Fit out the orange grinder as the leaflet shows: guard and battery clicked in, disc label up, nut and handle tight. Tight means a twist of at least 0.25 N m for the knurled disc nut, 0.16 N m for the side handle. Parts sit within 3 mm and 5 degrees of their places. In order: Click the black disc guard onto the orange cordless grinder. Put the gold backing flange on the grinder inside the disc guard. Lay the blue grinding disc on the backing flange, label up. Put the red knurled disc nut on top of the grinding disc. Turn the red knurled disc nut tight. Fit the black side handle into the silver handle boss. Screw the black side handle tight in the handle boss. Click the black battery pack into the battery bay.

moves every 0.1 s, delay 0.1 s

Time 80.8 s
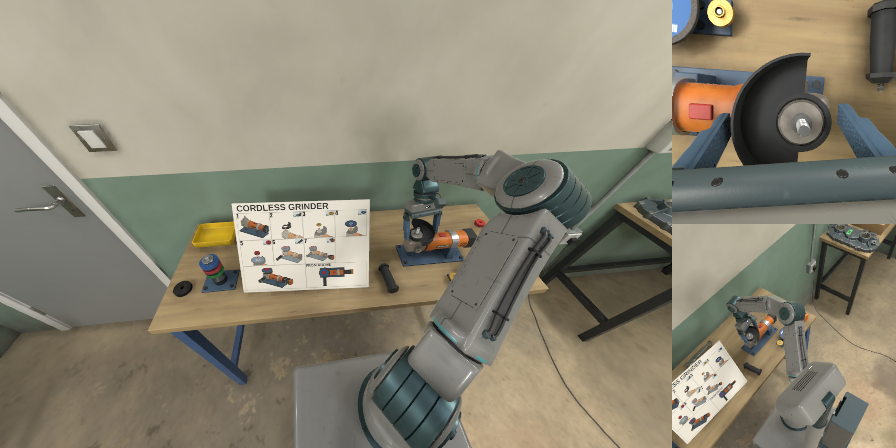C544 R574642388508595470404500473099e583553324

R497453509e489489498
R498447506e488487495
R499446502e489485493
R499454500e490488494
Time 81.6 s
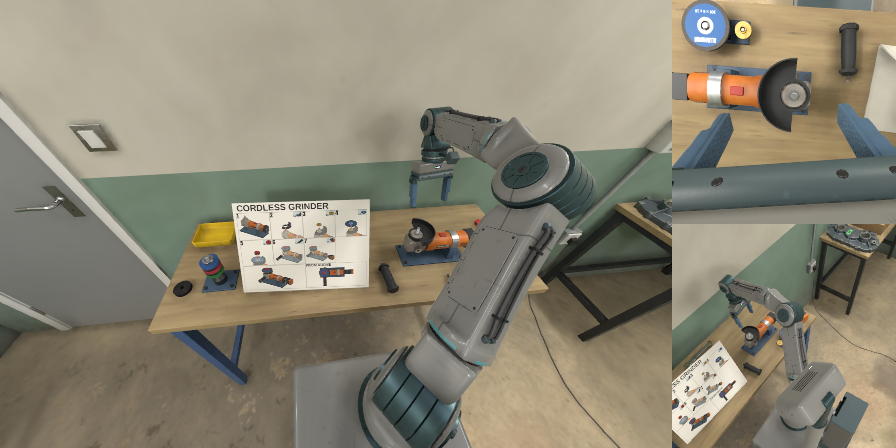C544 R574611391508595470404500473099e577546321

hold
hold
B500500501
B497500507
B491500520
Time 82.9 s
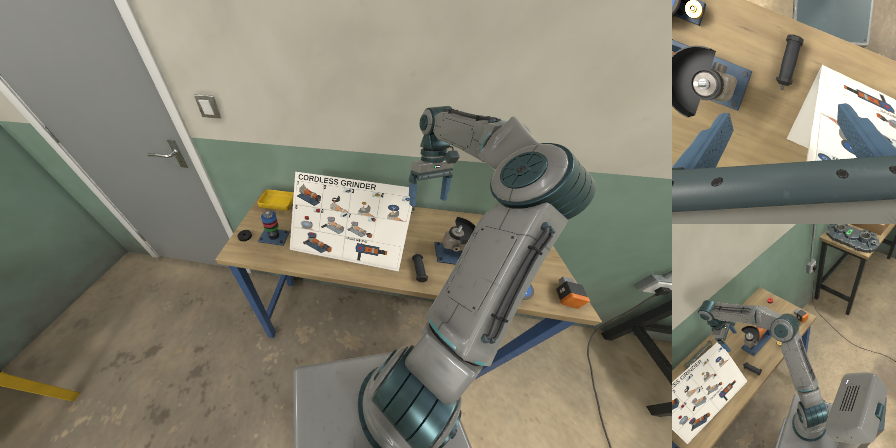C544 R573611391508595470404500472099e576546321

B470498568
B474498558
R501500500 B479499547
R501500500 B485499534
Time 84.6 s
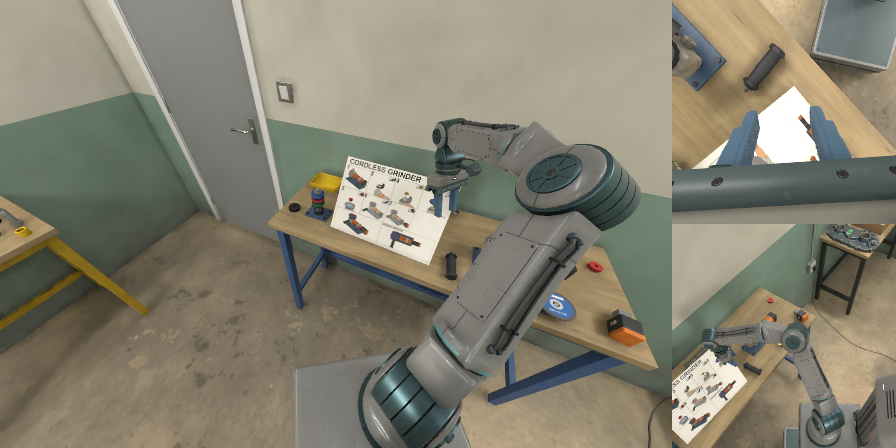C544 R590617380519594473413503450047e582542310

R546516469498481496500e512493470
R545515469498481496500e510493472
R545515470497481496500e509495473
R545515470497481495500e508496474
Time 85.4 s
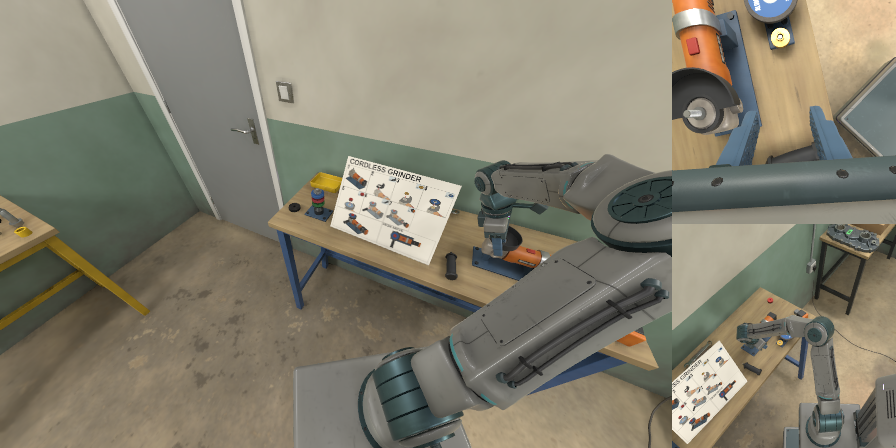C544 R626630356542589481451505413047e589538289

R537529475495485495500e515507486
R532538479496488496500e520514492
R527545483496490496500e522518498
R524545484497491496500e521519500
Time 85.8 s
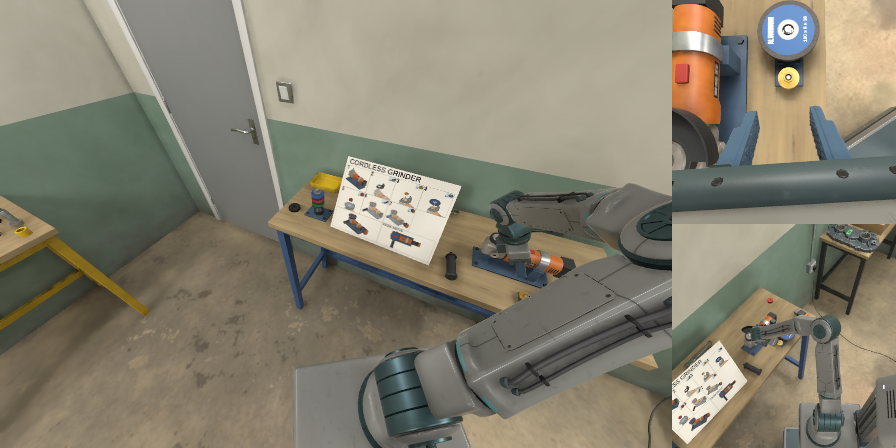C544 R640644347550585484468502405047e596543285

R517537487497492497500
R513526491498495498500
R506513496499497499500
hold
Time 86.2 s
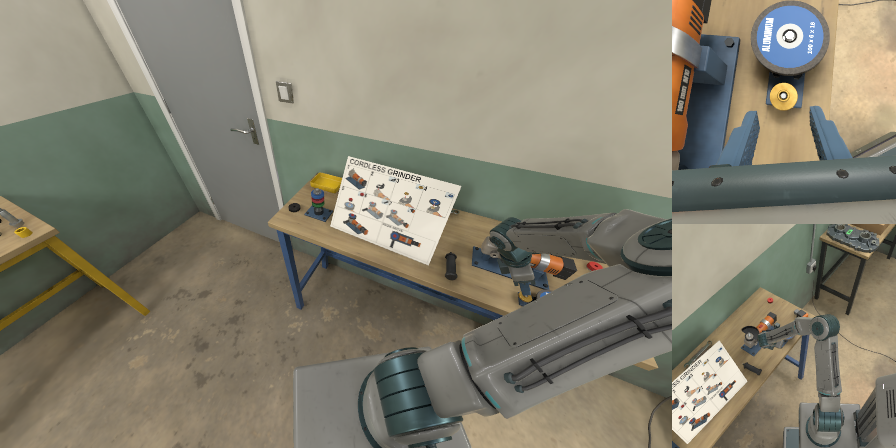C544 R645656343554583486476500403047e601548286

R500500499
hold
hold
R508507499
R515516498
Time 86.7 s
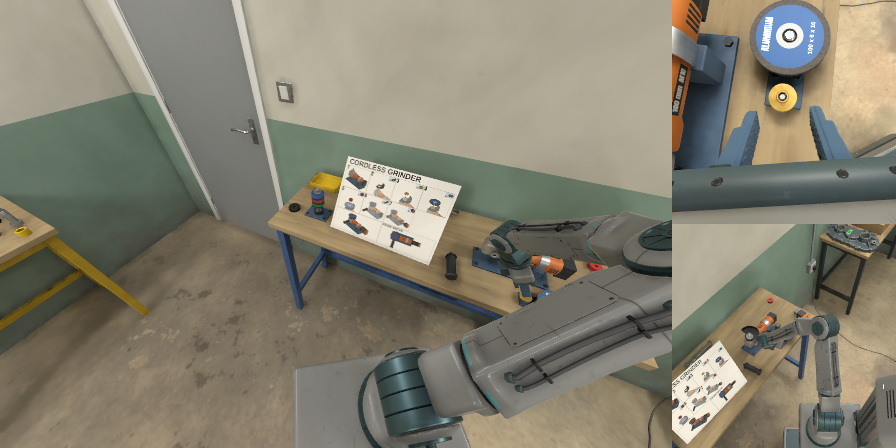C544 R646656343554583487476500403047e602549286

R519524496500501500500
R518524496e516520501
R514520496
R511515497
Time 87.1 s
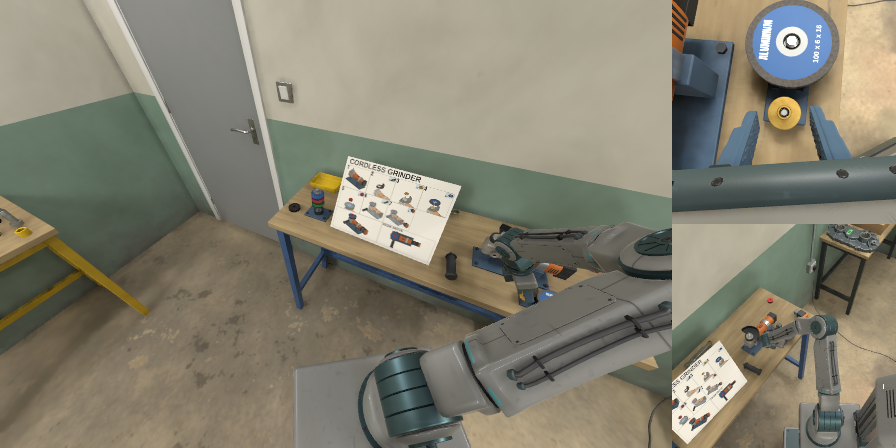C544 R653664342554583486475500403047e608556287

R506508499
R501503500
hold
R499499500500500500460
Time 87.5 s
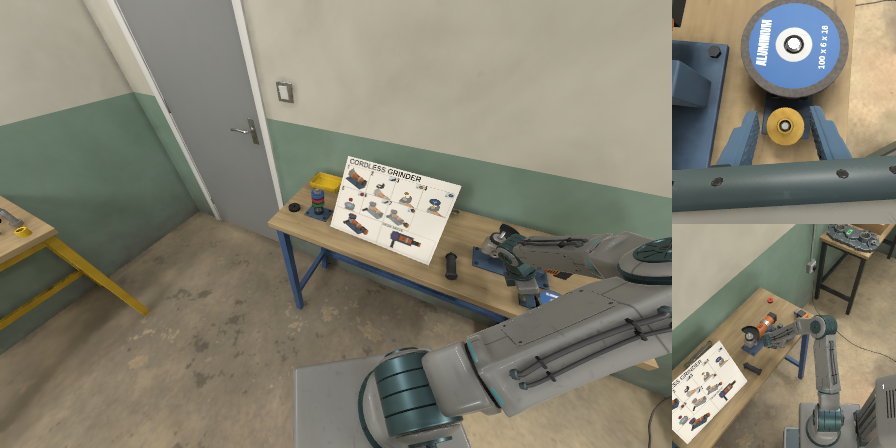C544 R655667341554583486475500403047e609557287

R500500500500500500460
R500500500500500500465
hold
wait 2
R500488500
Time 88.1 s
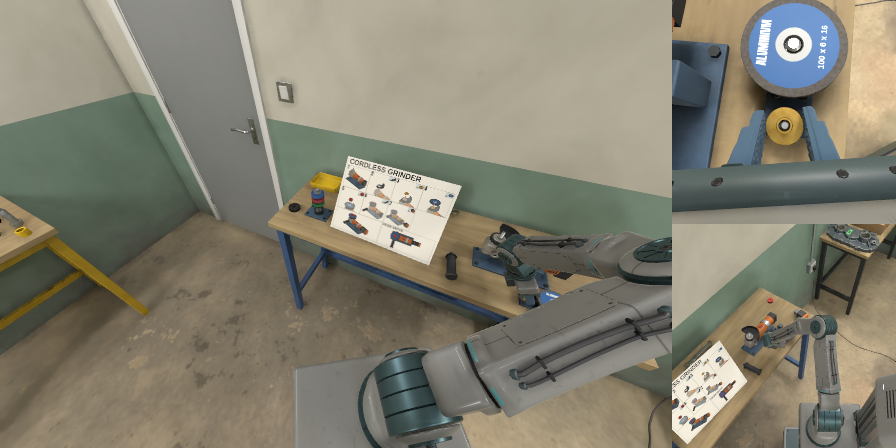C544 R655667341554583486475500403034e609557287

R499474500
R499457500e483475488
R499448500e479472485
R500443500e476471485
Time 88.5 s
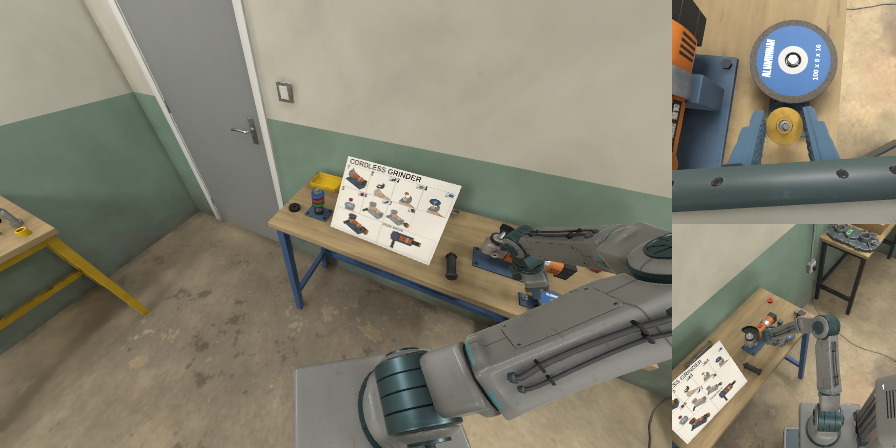C544 R655653341554583486475500403034e603549283

R499442500e474473486
R499442500e475475487
R500445501500499500500e476478488
R500455500e481483491
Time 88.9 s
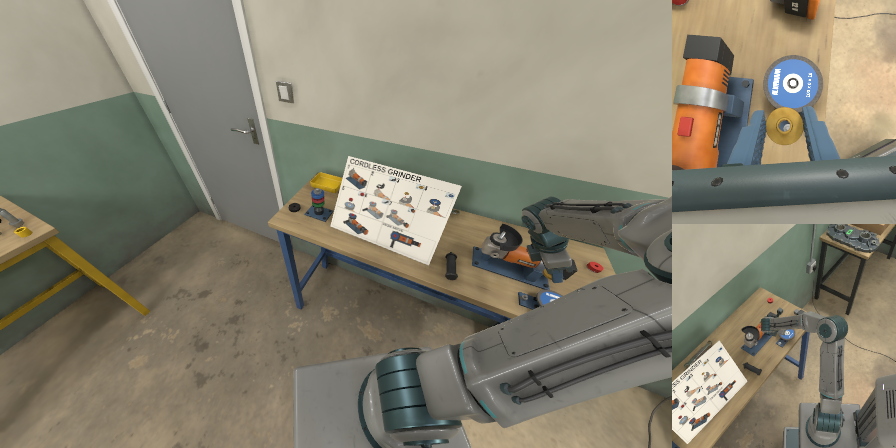C544 R654630341554583486476500403034e593539278

R500468500
R500483500
hold
hold
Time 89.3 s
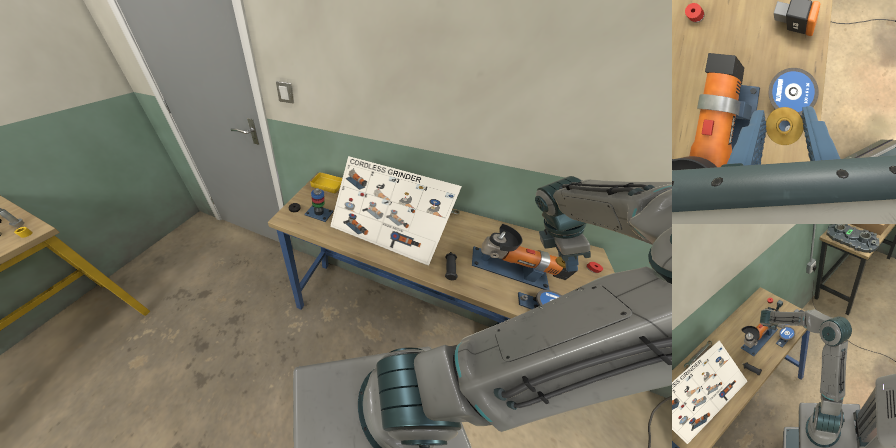C544 R654621341554583487476500403034e589536276

R500500500
hold
B500500501
R500500501 B500500507
B500500517
B499500529
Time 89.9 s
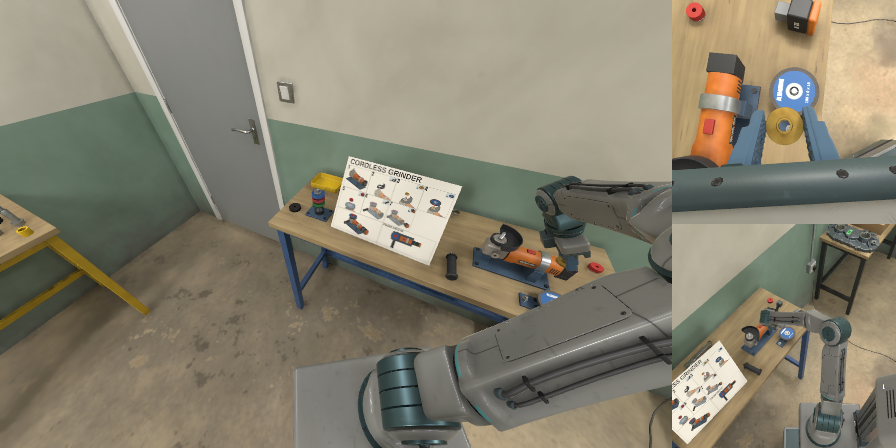C544 R654622341554583487476500403034e589536276

R499499501 B500500538
B500500546
R499500501 B500500553
B500500562
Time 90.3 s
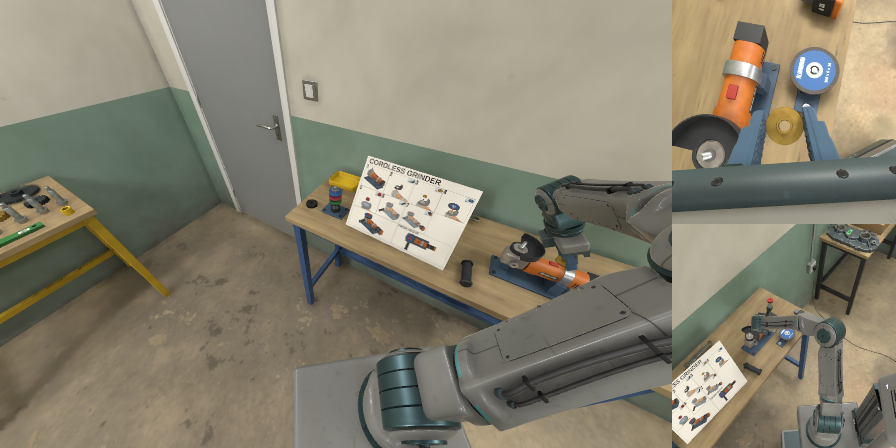C544 R654621342554583487476500403034e589536276

B501500568
B501500574
B501500580
R499499500 B500500584
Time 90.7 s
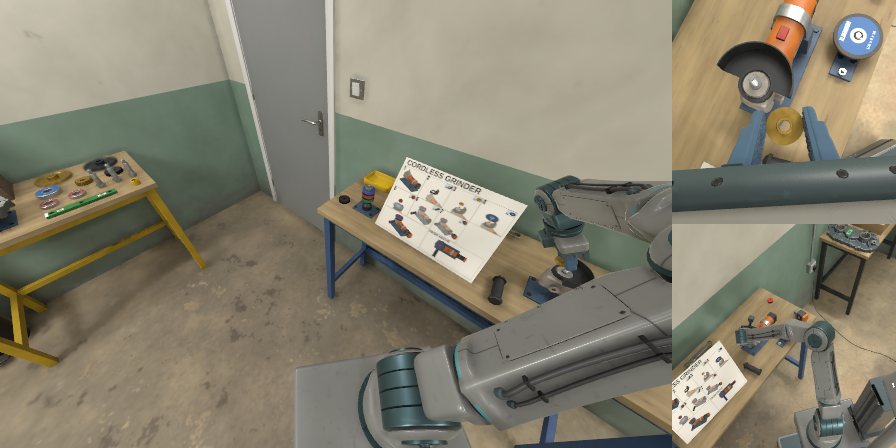C544 R654622342554583487476500403034e589536276

B501500587
B501500589
B501500590
B501500591
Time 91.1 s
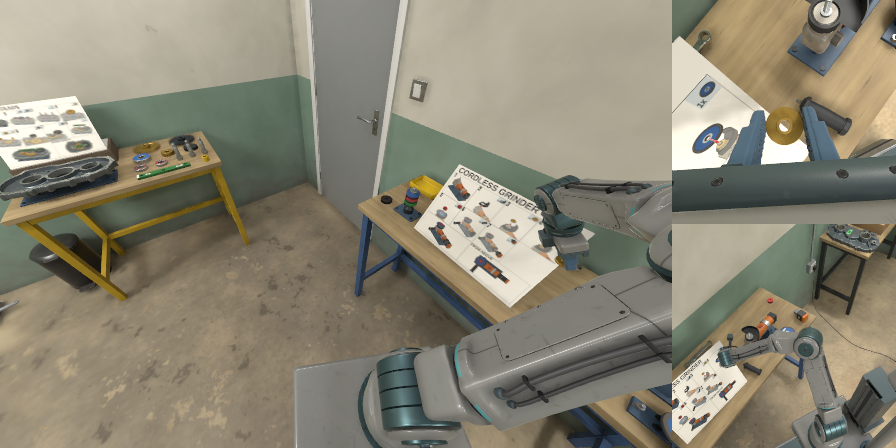C544 R654621342554583486476500403034e589536276

B501500590
B501500587
B501500584
B501499579
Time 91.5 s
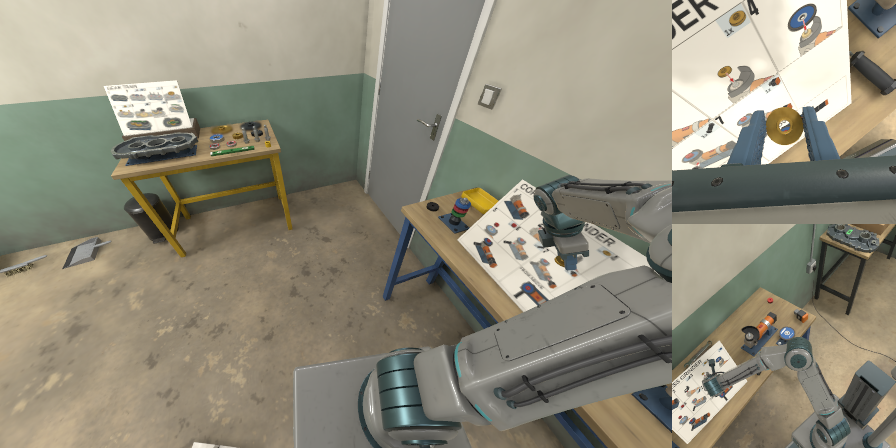C544 R654621342554583486476500403034e589536277

B501499574
B501499568
B501499560
B501499552
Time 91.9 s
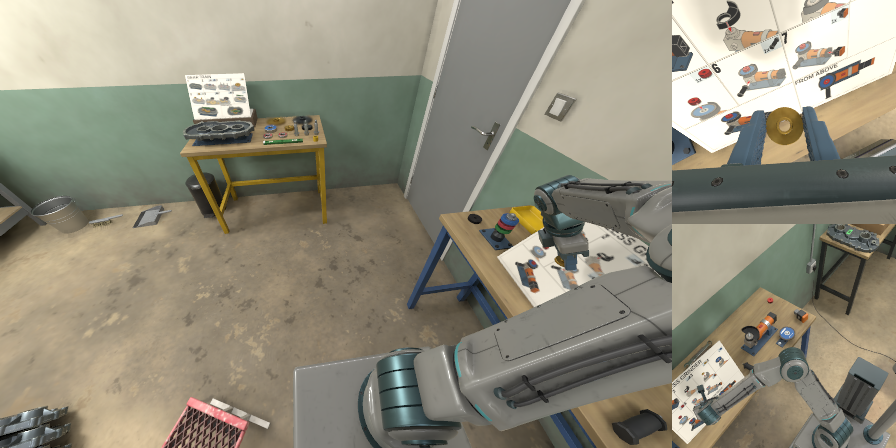C544 R654621342554583486476500403034e589536277

B501499544
R501500499 B501499535
B501499527
B500499517
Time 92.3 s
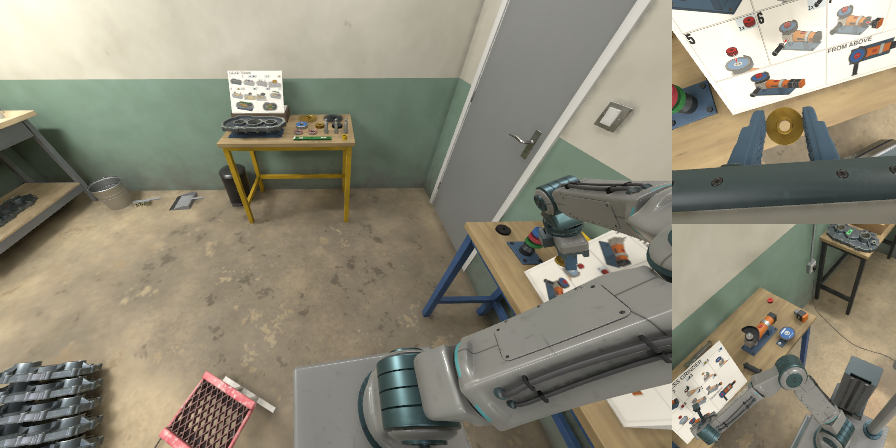C544 R654621342554583486476500403034e589536276

R500500499
B497499501
B491499498
B482499498
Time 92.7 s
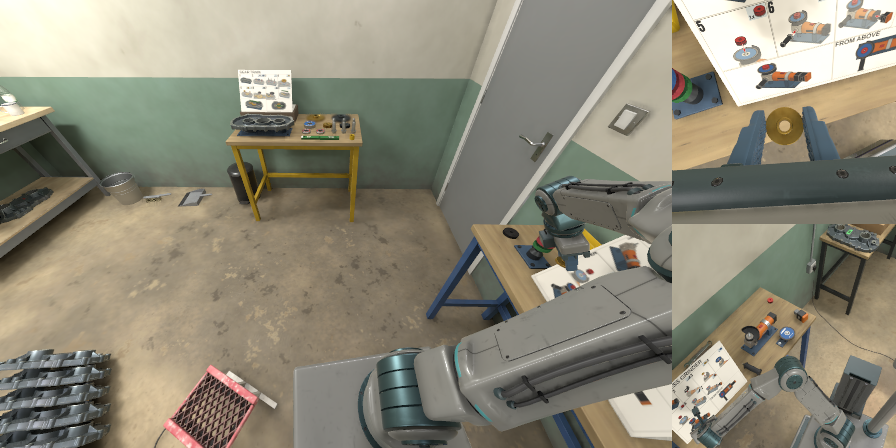C544 R654622341554583486476500403034e589536276

B474499495
B466500491
B459500489
B452501489
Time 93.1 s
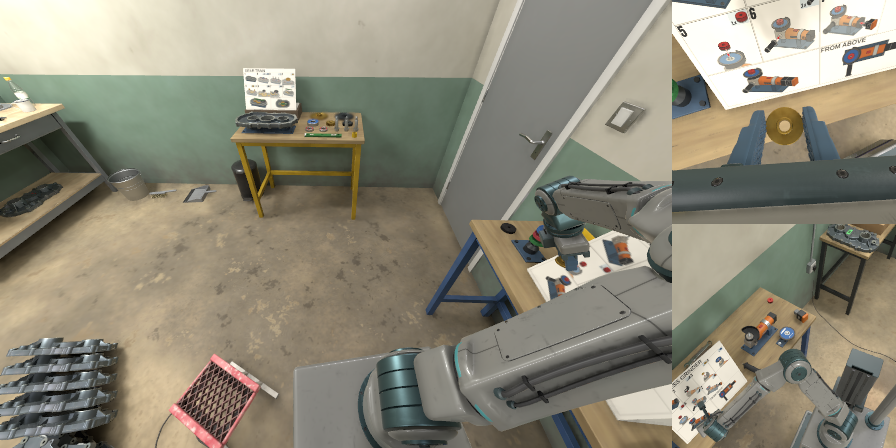C544 R654622341554583486476500403034e589536276

B446501490
B441501491
B436502493
B431502493
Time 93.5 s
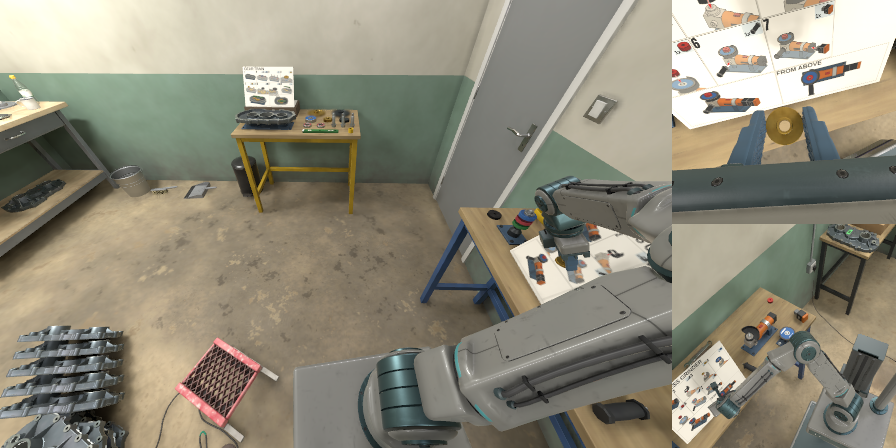C544 R654622341554583486476500403034e589536276

B428502494
B425502497
B423502498
B421502499
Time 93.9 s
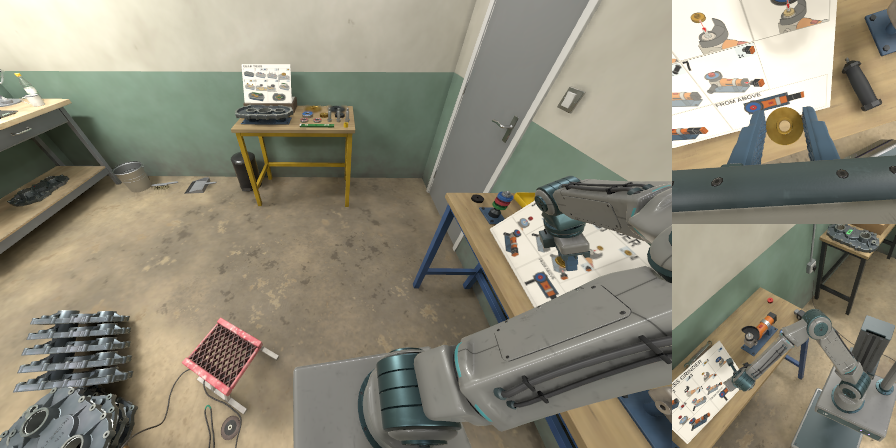C544 R654622341554583486476500403034e589536276

B421502500
B422502501
B423501502
B425501504
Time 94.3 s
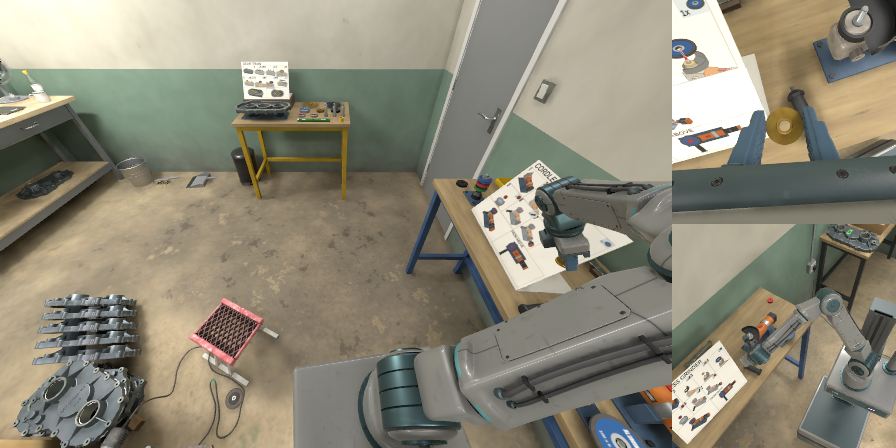C544 R654621341554583487476500403034e589536276

B427501504
B431501502
B435501502
B440501502
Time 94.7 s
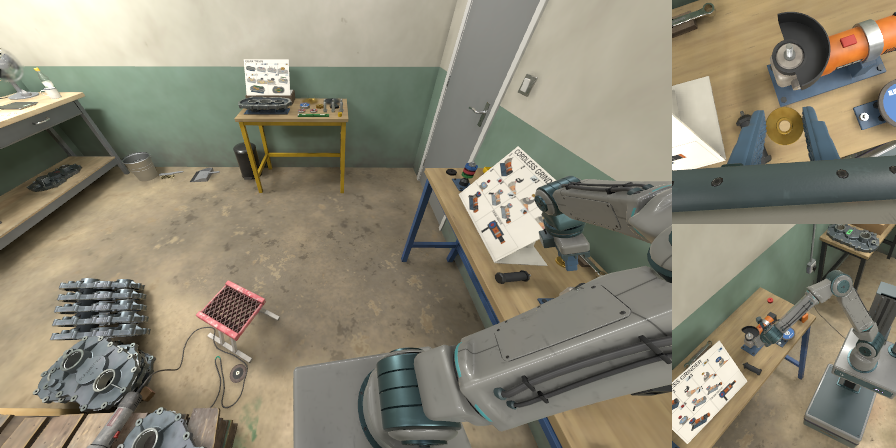C544 R654621342554583487476500403034e589536277

B446501503
B452500503
B459500503
B466500502
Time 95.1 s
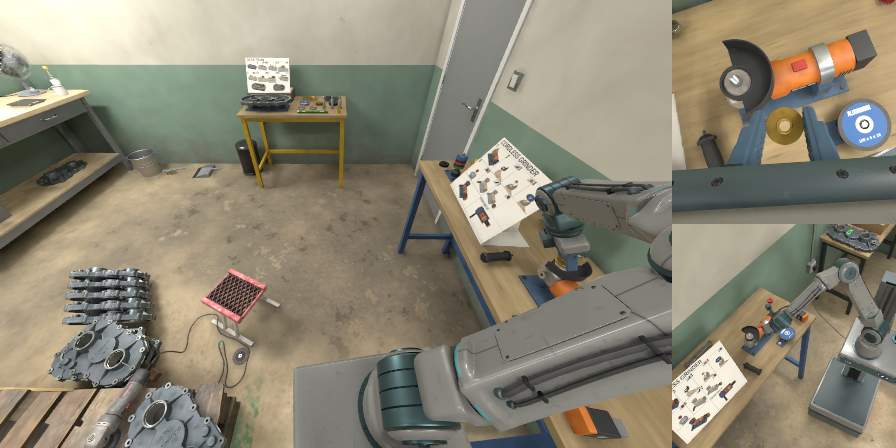C544 R654621342554583487476500403034e589536277

B473500501
B481500501
B489500501
R500500501
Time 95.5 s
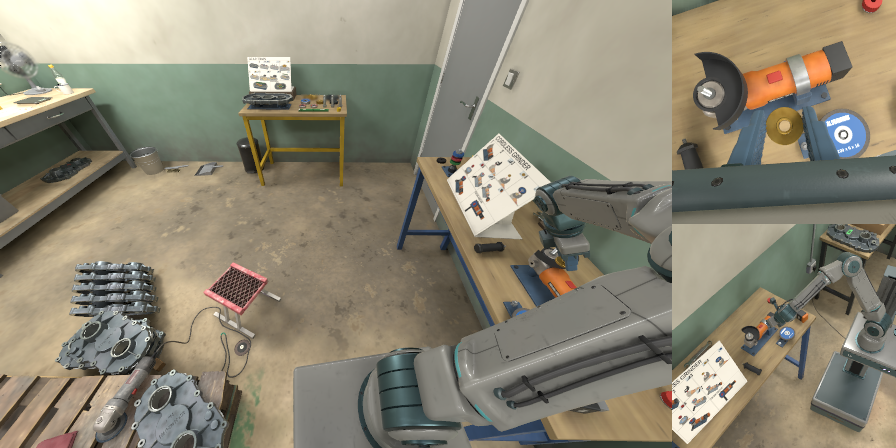C544 R654621342554583487476500403034e589536277

hold
hold
hold
R509504509500498500500 B500500500
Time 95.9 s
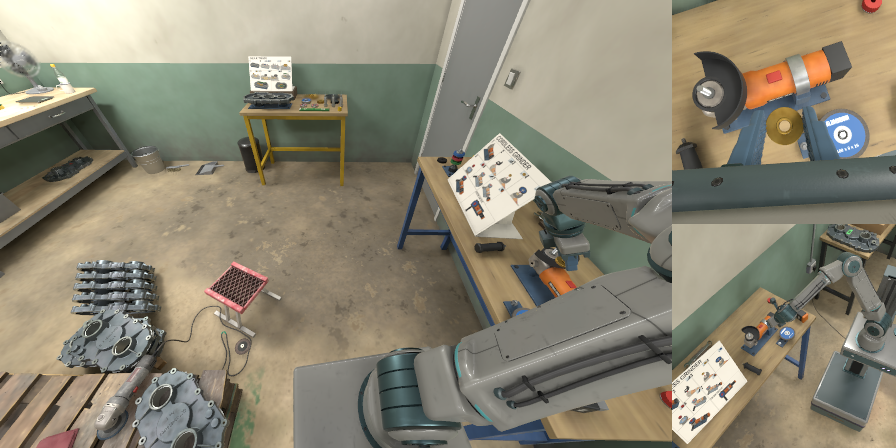C544 R654621341554583487476500403034e589536276

R519508520500495500500
R530514532500492500500
R536516537500491500500
R538516540500490500500e532536522
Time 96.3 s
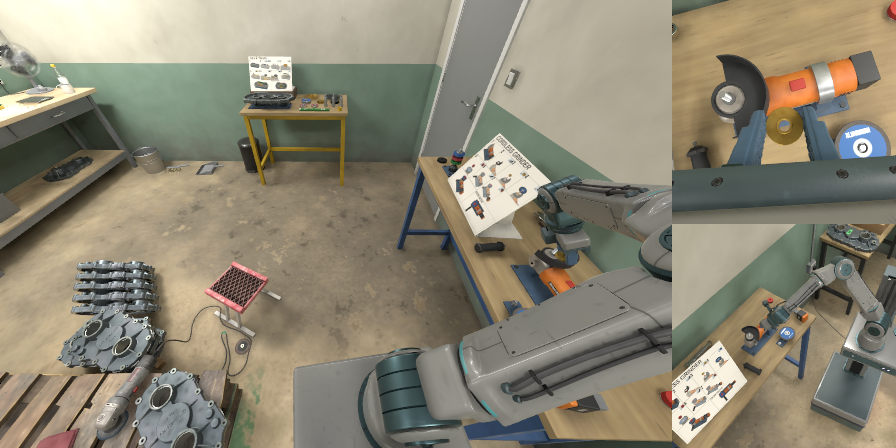C544 R664626352555583491485499401034e598544283

R538516539501490499500e529536522
R531513532501492499500e521530519
R521509523501494499500e513521515
R511504513
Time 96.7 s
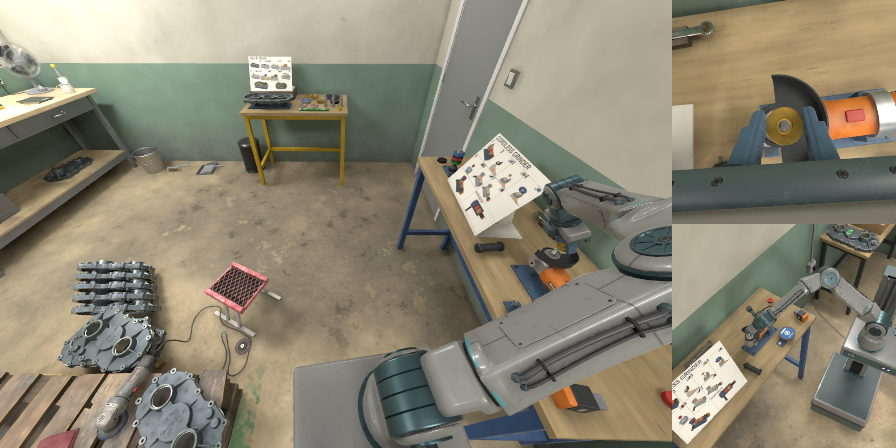C544 R677632365555583497496500400034e607557290

hold
hold
hold
hold
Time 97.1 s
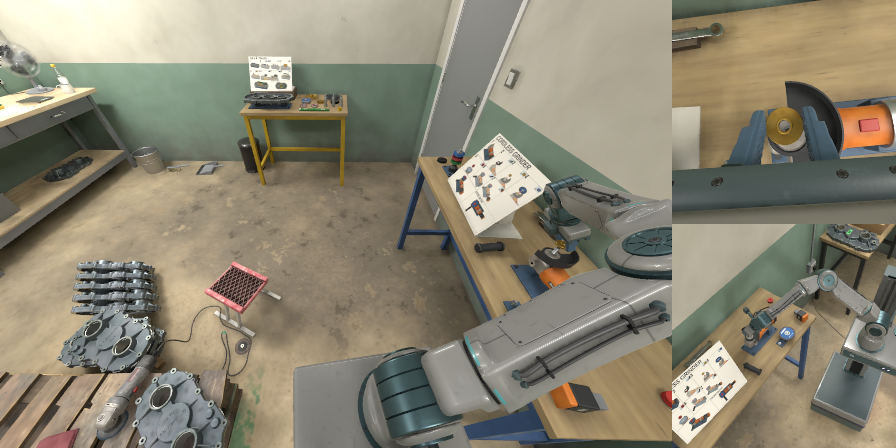C544 R678632366556583498497500400034e608558291

hold
R498500499
R496501498
R496503498
R496504498
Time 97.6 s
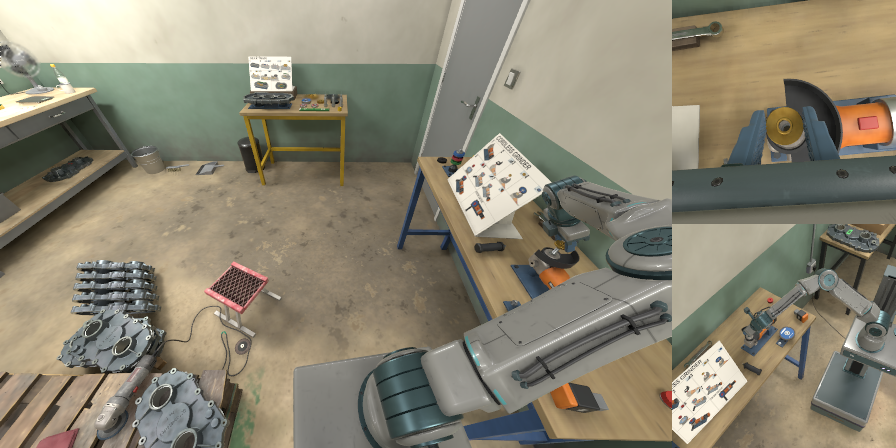C544 R677633366556583498497500400034e608557291

R498504499
R499504499
R500505499
R499506500
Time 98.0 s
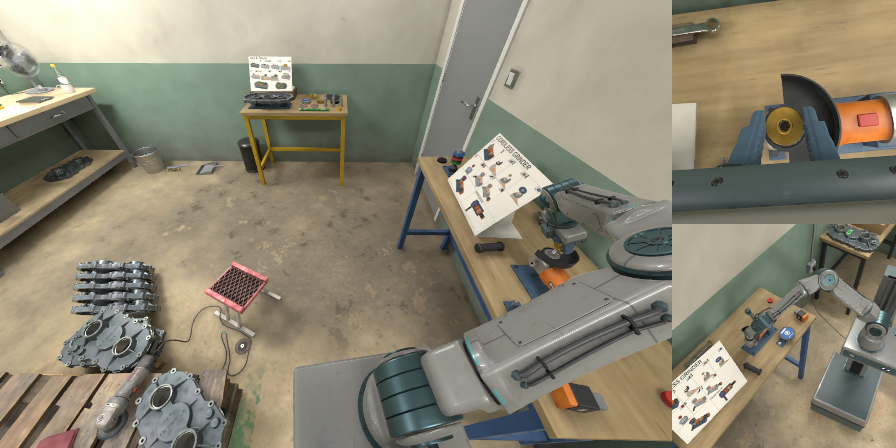C544 R676635365556583498496500400034e608557291

R499506500
R500506500
R500505500
R500505500
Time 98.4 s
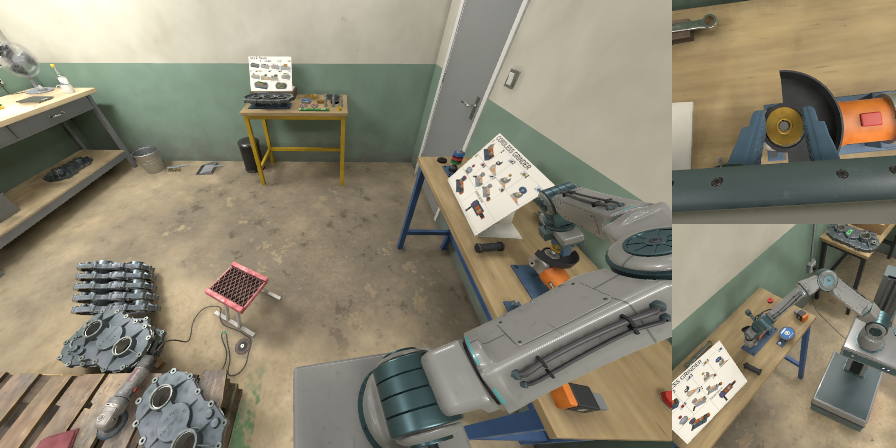C544 R676637365556583498497500400034e608558291

R500506500
R500506500
R500506500
R500505500
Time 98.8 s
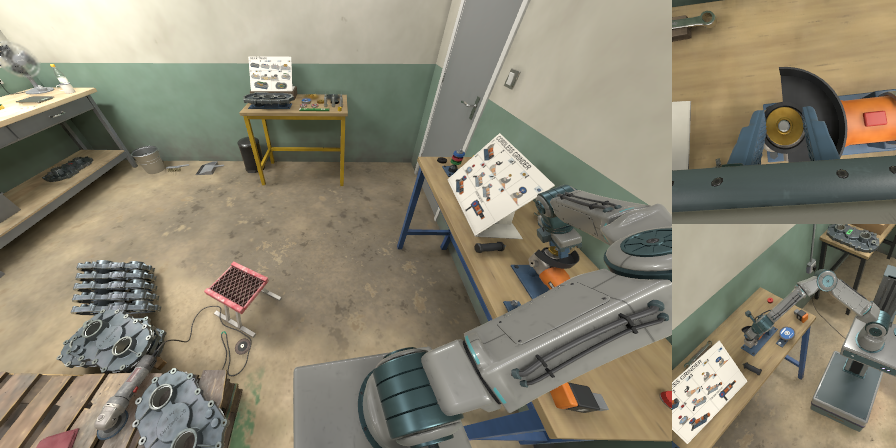C544 R676639365556583498497500400034e608559291

hold
hold
hold
R500500500500500500516
hold
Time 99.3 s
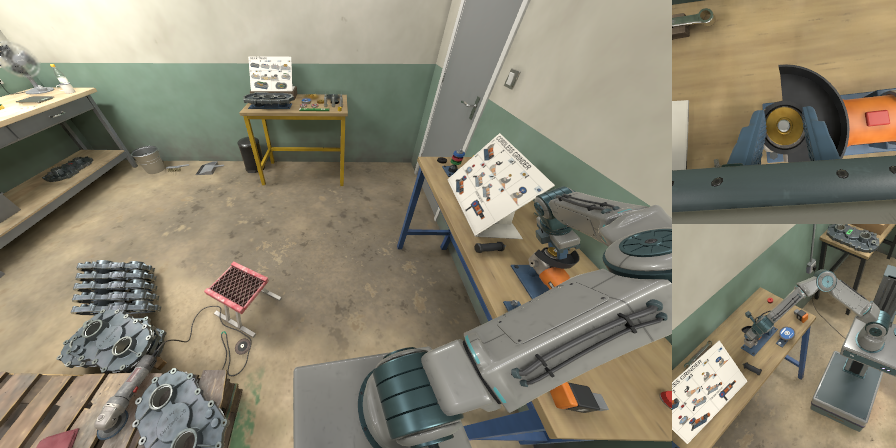C544 R676640365556583498497500400034e609559292

hold
hold
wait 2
R491488500
R483477499499500499500e490484495
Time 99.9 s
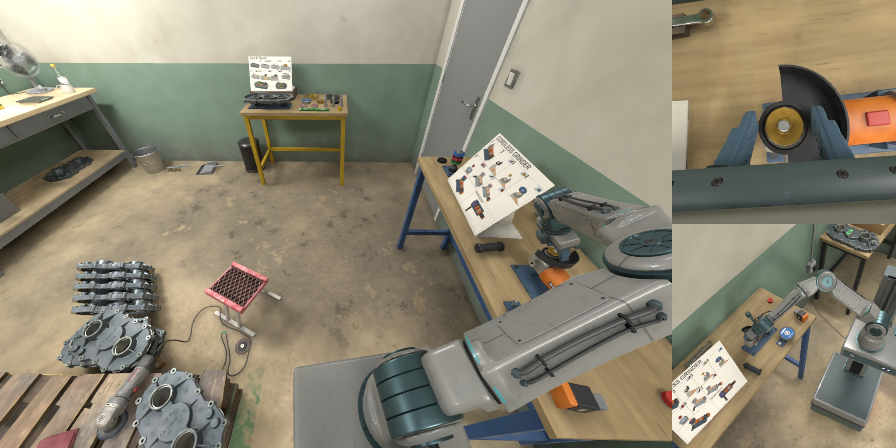C544 R675639365556583498497500400050e608558291

R478473495496501494500e483478498
R479480489493502488500e480478504
R482488486490503484500
R483492484489504483474
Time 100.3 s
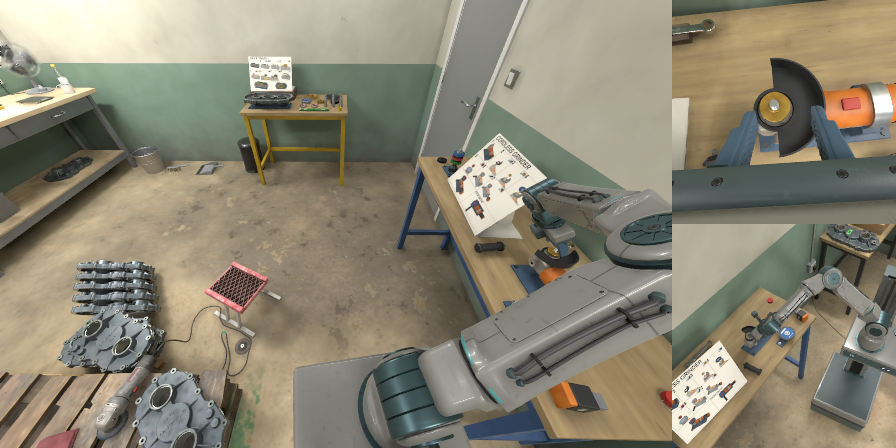C544 R667631362567574491494493400050e601549292

R484495483488504483500
R484496483487503483500
R483497483486503484500
R482498483486502485500
